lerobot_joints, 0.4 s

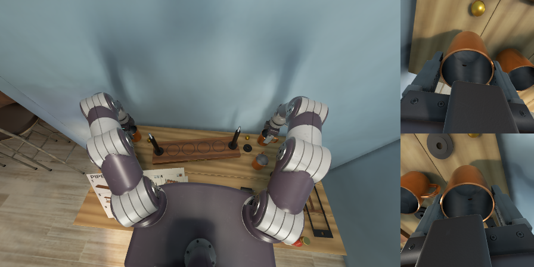R joints 20 52 26 62 0 38 -96, 522 -353 133, 1 0 -100, 97 -24 1, 78. L joints 35 62 15 63 0 40 -111, 478 483 124, 1 0 -100, -97 -25 -1, 79. Torso joints 808. Base. Camera 14 7 890, 54 5 -84, 9 -100 0
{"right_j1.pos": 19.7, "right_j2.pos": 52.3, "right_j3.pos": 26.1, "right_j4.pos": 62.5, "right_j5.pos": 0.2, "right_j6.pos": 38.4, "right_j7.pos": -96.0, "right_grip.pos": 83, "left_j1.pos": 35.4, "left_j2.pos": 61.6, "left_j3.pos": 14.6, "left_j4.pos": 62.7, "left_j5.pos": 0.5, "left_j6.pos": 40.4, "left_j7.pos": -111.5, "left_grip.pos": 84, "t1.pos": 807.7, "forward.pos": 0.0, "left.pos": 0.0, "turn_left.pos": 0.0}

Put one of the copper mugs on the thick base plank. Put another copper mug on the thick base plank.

{"right_j1.pos": 15.0, "right_j2.pos": 30.9, "right_j3.pos": 35.9, "right_j4.pos": 84.3, "right_j5.pos": 0.6, "right_j6.pos": 28.7, "right_j7.pos": -78.1, "right_grip.pos": 67, "left_j1.pos": 26.5, "left_j2.pos": 51.5, "left_j3.pos": 18.4, "left_j4.pos": 72.6, "left_j5.pos": -0.2, "left_j6.pos": 36.8, "left_j7.pos": -84.1, "left_grip.pos": 67, "t1.pos": 807.8, "forward.pos": 0.0, "left.pos": 0.0, "turn_left.pos": 0.0}
